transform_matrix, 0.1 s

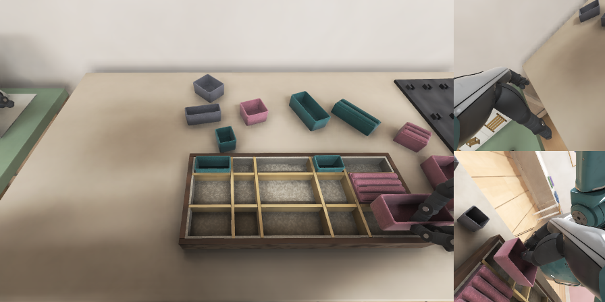R 296 -284 89, -7 31 -95, -100 -2 7, 0, tips 16 40 124, 22 52 125, 4 53 125. L 456 427 126, 0 0 -100, -100 0 0, 96, tips 15 12 123, 21 -106 124, 4 -106 125. Base. Head 0 54. Camera 203 0 394, 59 0 -81, 0 -100 0
right matrix: 0.002 -0.997 -0.071 0.296 -0.951 -0.024 0.310 -0.284 -0.311 0.067 -0.948 0.089; gripper: 0.000; thumb: 0.016 0.040 0.124; index: 0.022 0.052 0.125; middle: 0.004 0.053 0.125
left matrix: -0.002 -1.000 0.000 0.456 -1.000 0.002 0.000 0.427 0.000 0.000 -1.000 0.126; gripper: 0.096; thumb: 0.015 0.012 0.123; index: 0.021 -0.106 0.124; middle: 0.004 -0.106 0.125
base: 0.000 0.000 0.000
head: 0.000 0.941

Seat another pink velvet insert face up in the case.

right matrix: 0.012 -0.998 -0.068 0.295 -0.940 -0.035 0.340 -0.284 -0.341 0.059 -0.938 0.070; thumb: 0.017 0.058 0.117; index: 0.020 0.040 0.120; middle: 0.004 0.046 0.122
